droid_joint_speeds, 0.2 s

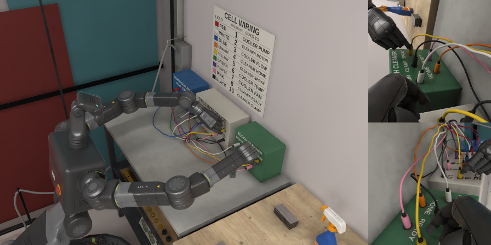R joints 118 43 -99 47 131 -65 -112, 724 -339 126, 69 -6 -72, -6 99 -14, 19, tips 15 23 124, 15 70 126, 6 43 71, -10 41 62, -22 40 55. L joints 112 6 -89 51 102 -45 -63, 724 -75 128, 68 -3 -73, 4 100 0, 20, tips 15 -23 124, 15 -70 125, 7 -44 70, -10 -41 62, -22 -40 56. Torso joints 172. Base. Camera -131 -1243 1215, 40 70 -59, 87 -49 0

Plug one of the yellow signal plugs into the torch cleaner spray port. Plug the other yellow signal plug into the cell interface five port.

[0.28, 0.50, -0.05, 0.91, -0.21, 0.10, 0.46, 0.80, 0.000, 0.000, 0.000, 0.000, 0.000, 0.000, 0.002, -0.001, 0.005, 0.000, 0.001, 0.007, 0.002, -0.002, 0.007, 0.25, 0.34, -0.13, 0.87, -0.27, 0.04, 0.75, 0.80, 0.000, 0.000, 0.000, 0.000, 0.000, 0.000, 0.000, 0.001, 0.007, 0.000, -0.001, 0.005, -0.003, -0.002, 0.005, 0.000, 0.000, 0.000, 0.00]
